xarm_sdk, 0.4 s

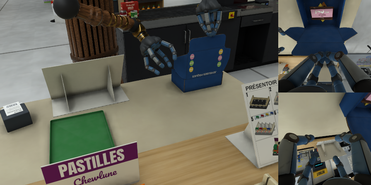R 680 -92 213, 78 3 -63, 54 48 69, 99, tips 0 -60 179, 60 0 179, 0 59 179, -60 0 179. L 778 170 340, 31 -15 -94, -29 92 -25, 2, tips 0 12 180, 9 0 182, 0 -10 181, -11 1 182. Base. Camera 1477 -1027 735, -64 59 -49, 70 72 -5
right.set_servo_cartesian([680.3, -92.2, 212.6, 132.2, 20.8, 109.9])
right.set_gripper_position(432)
right.move_thumb(0.0, -59.8, 178.7)
right.move_index(59.7, 0.4, 178.9)
right.move_middle(-0.5, 59.1, 179.2)
right.move_ring(-60.0, 0.1, 179.2)
left.set_servo_cartesian([778.0, 169.6, 340.2, -165.3, 14.3, -158.7])
left.set_gripper_position(11)
left.move_thumb(0.0, 12.3, 180.3)
left.move_index(8.6, -0.2, 181.7)
left.move_middle(0.1, -9.8, 181.5)
left.move_ring(-10.6, 0.8, 181.7)
base.move(0.0, 0.0, 0.0)

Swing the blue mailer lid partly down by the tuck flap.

right.set_servo_cartesian([680.1, -92.0, 212.9, 132.2, 20.7, 109.9])
right.move_thumb(0.0, -59.3, 179.4)
right.move_index(59.4, 0.4, 178.9)
right.move_middle(-0.5, 59.2, 179.1)
right.move_ring(-60.1, 0.1, 179.1)
left.set_servo_cartesian([746.1, 185.0, 331.0, -165.5, 14.0, -158.8])
left.set_gripper_position(0)
left.move_thumb(0.0, 7.5, 176.4)
left.move_index(3.8, 5.2, 177.4)
left.move_middle(-4.0, -3.7, 177.4)
left.move_ring(-1.3, 1.2, 177.2)
